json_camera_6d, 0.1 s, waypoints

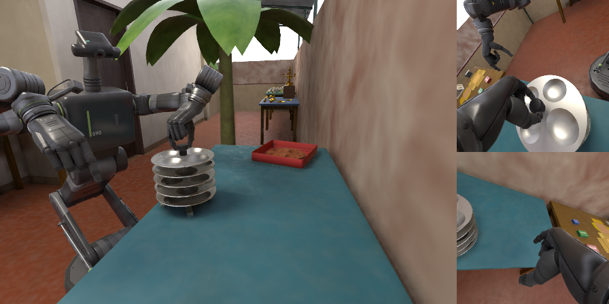R -319 44 545, 15 88 45, 80 16 -58, 56, tips 15 -1 124, 15 95 125, 6 44 74, -10 40 66, -22 39 59. L -147 -22 765, 3 96 29, 80 -20 56, 20, tips 16 -22 125, 15 -68 125, 7 -45 63, -10 -42 56, -22 -42 51. Base. Camera 407, -3 -95 -30
{"right": {"position": [-0.319, 0.044, 0.545], "rotation": [0.586, -0.448, 0.675, 0.795, 0.160, -0.585], "gripper": 0.056, "thumb": [0.015, -0.001, 0.124], "index": [0.015, 0.095, 0.125], "middle": [0.006, 0.044, 0.074], "ring": [-0.010, 0.040, 0.066], "little": [-0.022, 0.039, 0.059]}, "left": {"position": [-0.147, -0.022, 0.765], "rotation": [-0.595, -0.215, 0.774, 0.803, -0.195, 0.563], "gripper": 0.020, "thumb": [0.016, -0.022, 0.125], "index": [0.015, -0.068, 0.125], "middle": [0.007, -0.045, 0.063], "ring": [-0.010, -0.042, 0.056], "little": [-0.022, -0.042, 0.051]}, "base": [0.000, 0.000, 0.000]}

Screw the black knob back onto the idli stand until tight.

{"right": {"position": [-0.319, 0.044, 0.546], "rotation": [0.593, -0.444, 0.672, 0.790, 0.160, -0.592], "gripper": 0.056, "thumb": [0.015, -0.002, 0.124], "index": [0.014, 0.095, 0.125], "middle": [0.006, 0.044, 0.074], "ring": [-0.010, 0.040, 0.066], "little": [-0.020, 0.039, 0.059]}, "left": {"position": [-0.147, -0.020, 0.765], "rotation": [-0.603, -0.219, 0.767, 0.797, -0.203, 0.569], "gripper": 0.018, "thumb": [0.015, -0.023, 0.124], "index": [0.015, -0.069, 0.125], "middle": [0.007, -0.045, 0.063], "ring": [-0.010, -0.042, 0.056], "little": [-0.022, -0.042, 0.051]}, "base": [0.000, 0.000, 0.000]}
